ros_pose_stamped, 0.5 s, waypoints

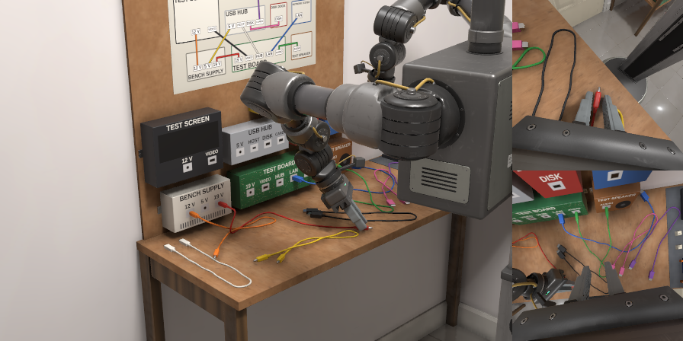R 446 -251 215, 26 -3 -97, -9 -100 0, 26. L 368 -98 19, -50 -28 -82, -48 88 0, 20. Base. Camera -486 1358 780, 59 -73 -35, -78 -63 -2
right_pose: {position: {x: 0.4465, y: -0.2514, z: 0.2153}, orientation: {x: 0.991, y: -0.045, z: 0.130, w: 0.007}}
right_gripper: {position: 0.0258}
left_pose: {position: {x: 0.3684, y: -0.0975, z: 0.0188}, orientation: {x: 0.234, y: -0.924, z: 0.075, w: 0.292}}
left_gripper: {position: 0.0197}
base: {forward: 0.0000, left: 0.0000, turn_left: 0.000}

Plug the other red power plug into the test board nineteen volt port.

right_pose: {position: {x: 0.4463, y: -0.2517, z: 0.2154}, orientation: {x: 0.991, y: -0.045, z: 0.130, w: 0.007}}
left_pose: {position: {x: 0.3685, y: -0.0973, z: 0.0137}, orientation: {x: 0.234, y: -0.925, z: 0.075, w: 0.291}}
left_gripper: {position: 0.0097}
base: {forward: 0.0002, left: 0.0000, turn_left: 0.000}
